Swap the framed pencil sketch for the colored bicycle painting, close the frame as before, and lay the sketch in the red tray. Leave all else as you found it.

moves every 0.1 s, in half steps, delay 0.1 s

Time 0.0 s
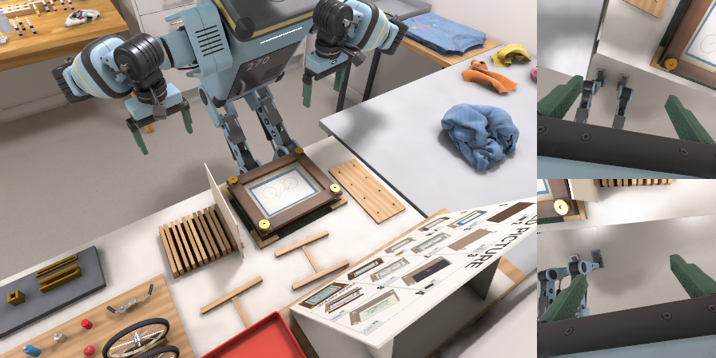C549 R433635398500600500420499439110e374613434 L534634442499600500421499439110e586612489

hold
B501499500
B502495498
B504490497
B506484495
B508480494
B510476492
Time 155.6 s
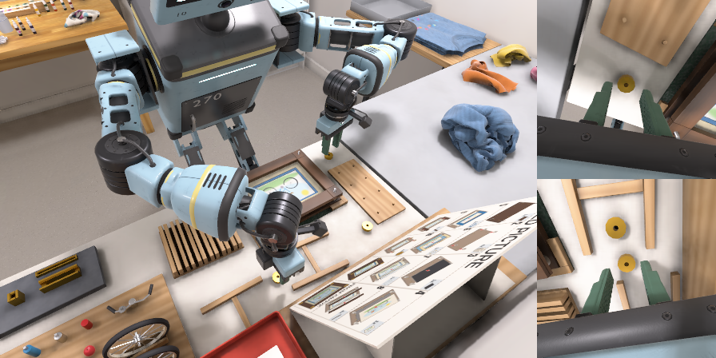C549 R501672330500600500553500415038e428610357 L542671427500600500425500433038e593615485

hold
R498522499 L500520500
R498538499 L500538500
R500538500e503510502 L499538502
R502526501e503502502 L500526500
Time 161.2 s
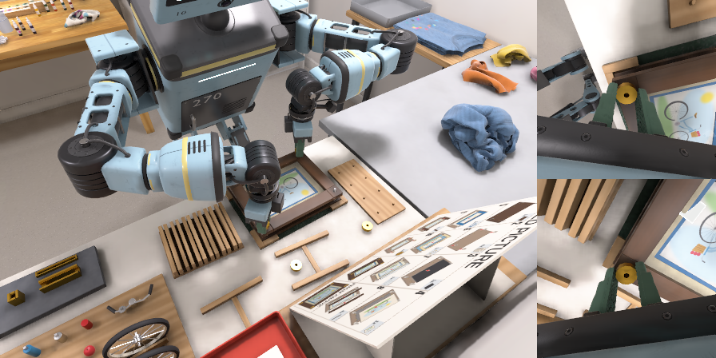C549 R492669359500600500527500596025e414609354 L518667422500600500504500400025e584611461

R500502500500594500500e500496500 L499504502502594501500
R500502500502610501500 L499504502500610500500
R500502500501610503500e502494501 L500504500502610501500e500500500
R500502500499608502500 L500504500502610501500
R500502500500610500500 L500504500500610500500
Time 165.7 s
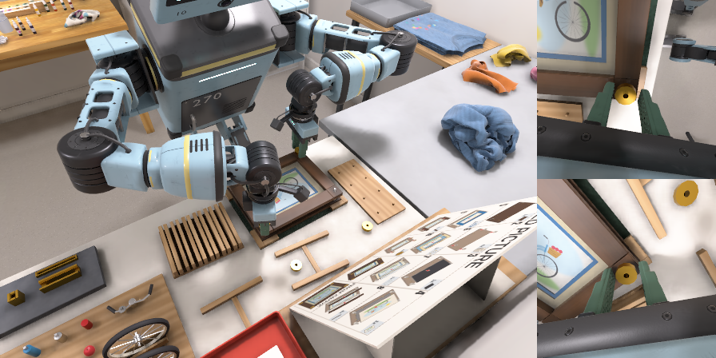C549 R492670359500600501528501404033e415606354 L518668422499600500444500583033e584612461

R500500500498390499500e500500500 L500500500498392499500
R500500500500390500500 L500500500500392500500
R500500500500390500500 L500500500500390500500e498498496
R500500500500390500500e500502500 L500500500500390500500
R500500500498392499500 L500500500500390500500
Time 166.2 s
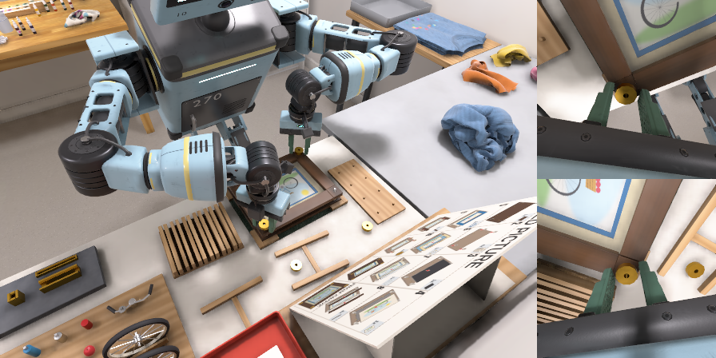C549 R492670359499600500594501466033e415607354 L518668422500600499400500503033e584612461

R500500500499392497500e500498500 L500500500500390500500
R500502500500390500500 L500502500500392500500
R501498498500390500500 L500500500500392500500e500498500
R500500500500390500500 L500500500500390500500
R500500500501392498500e498504499 L500500500500390500500
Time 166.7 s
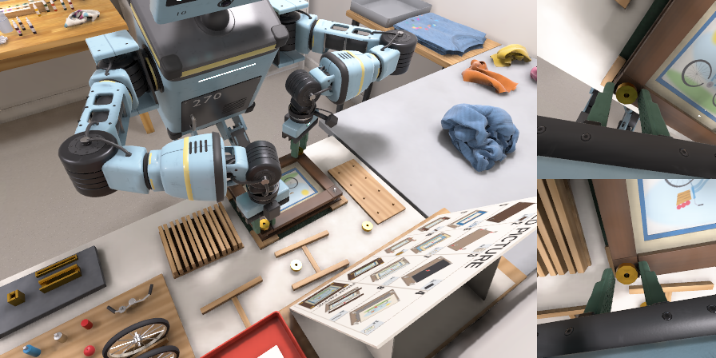C549 R492669359500600500569500572033e415608354 L518668422500600500456500410033e584612460

R499500502500398500500 L500500500500398500500e500498500
R497500501500436500500 L500500500500438500500
R500500500500486500487 L500502500500486500487
R500504500500544500500 L500504500500542500500
R500502500500588500500 L500502500500588500500
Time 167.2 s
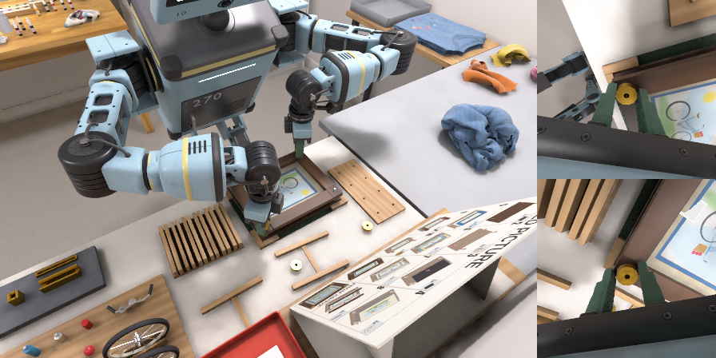C549 R492670359500600500534500594025e415608354 L518668422500600500497500400026e584612460

R498500499500608500500e500494500 L500502500500608500500e500498500
R498500499500610500500 L500502500500612500500
R498500499500610500494 L500502500500610500492
R498500499502610501500e500496500 L500502500500610500500
R498500499502610501500 L500502500502610501500e500498500
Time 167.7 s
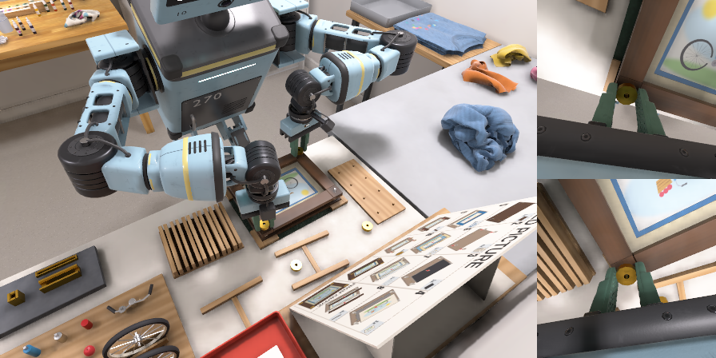C549 R492670359500600500599500511024e414608354 L518668422501600500409500459026e584612460

R498500499499610502500 L500502500502610501500
R498500499501610503500 L498502499500610500500
R498500499501608503500e502494501 L498502499500608500500e500500500
R497500498501610503500 L498502499502610501500
R497500498502610501500e502490501 L498502499502610501500
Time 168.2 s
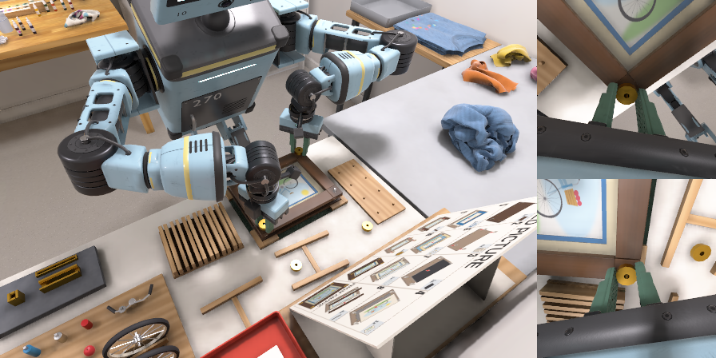C549 R492670359500600500568500426024e415607354 L518668422500600500413501549026e584612461

R496500500502610501500 L497502501502610501500
R496500500501610503500 L497500501501610503500
R497500501501610503500 L497500501502610501500e502498501
R497500501502610501500e502490501 L497500501502610501500
R497500501502608501500 L497500501502608501500
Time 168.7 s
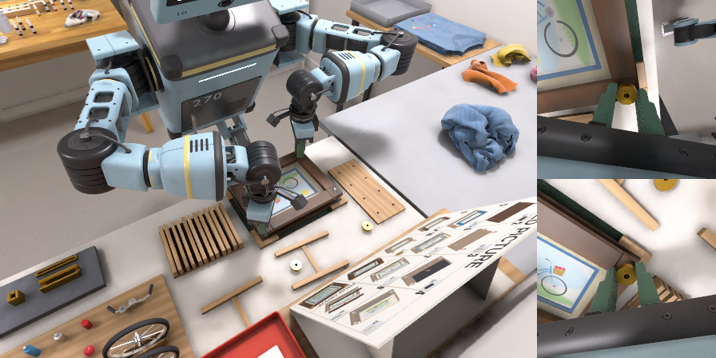C549 R492670359500600500460500408024e415605354 L518668422500600500510500599026e584612461

R497500501502608501500 L497500501502608501500
R497500501502610501500e497494498 L497500501502610501500e500498500
R497500501502610501500 L496500502502610501500
R497500501502610501500 L496500502502610501500
R499500502502610501500e499492502 L496500502502610501500e498498496
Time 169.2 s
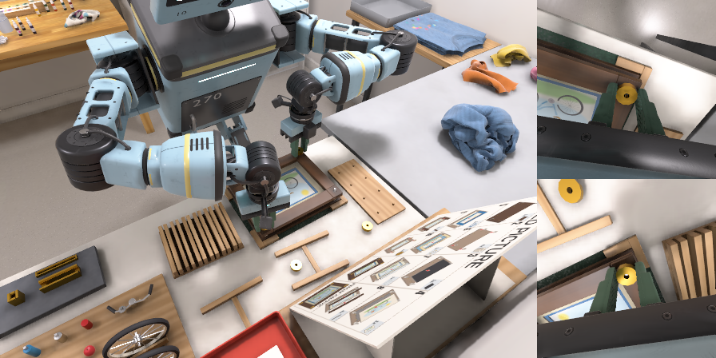C549 R492670359500600500401500489024e415604354 L518668422500600500591500542026e584612461

R499498502502610501500 L499500502502610501500
R499498502500610500500 L499500502502610501500
R499498502500610500500e497492501 L499500502500610500500
R500498500502602501500 L499500502500602500500
R500498500502562501500 L499500502502562501500
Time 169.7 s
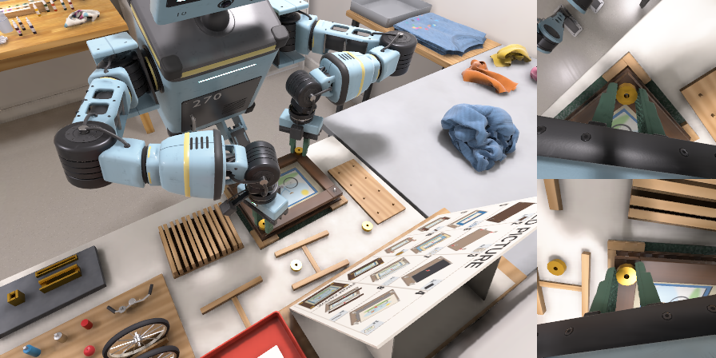C549 R492670359500600500432500574024e415602354 L518668422500600500587500451026e584612460

R500498500500522500500 L499500502502522501500
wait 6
R500496500
hold
hold
R500496500500452500515e502496501 L499500502500454500514e500492500
R500496500500406500509 L499500502500406500507
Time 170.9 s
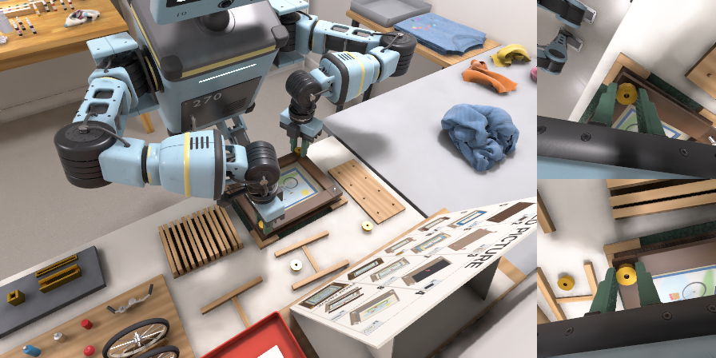C549 R492670359500600500447500585024e415602354 L518668422500600500577500436026e584613460

R500498500500392500500e498506499 L500500500500390500500
R500504500500392500500 L501500498500390500500
R500502500500390500500e499508502 L501500498500392500500e500498500
R499502502500390500500 L500500500500390500500
R499500502500390500500e498506499 L500500500500390500500
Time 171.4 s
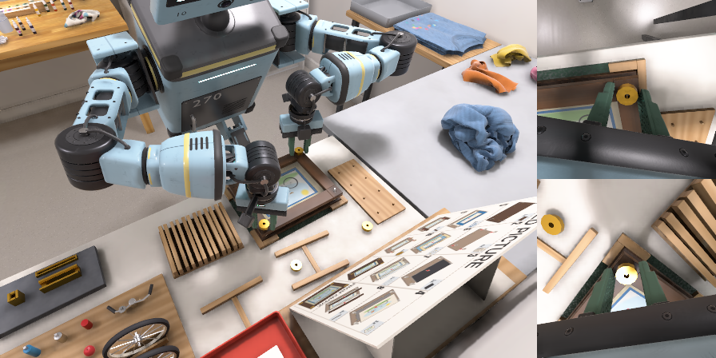C549 R492669359500600500400500493033e415604354 L518668422500600500593500537033e584612461

R500500500500390500500 L500500500500390500500e498498499
R501500498500392500500 L500500500498390499500
R500500500500392500500e500502500 L500500500498392499500
R499500502500390500500 L500500500500392500500
R500500500500390500500 L500500500500390500500e500496500
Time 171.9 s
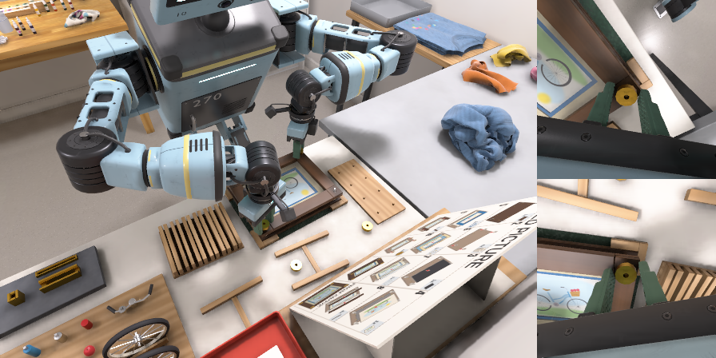C549 R492669359500600500447500415033e415605354 L517668422500600499524501597033e584612461

R500502500500390500500 L500500500500390500500
R500500500501390498500e500500500 L500500500500392500500
R500500500501390498500 L500500500500390500500
R500500500498392499500 L500500500500390500500e502498501
R498502499498392499500 L500500500500390500500
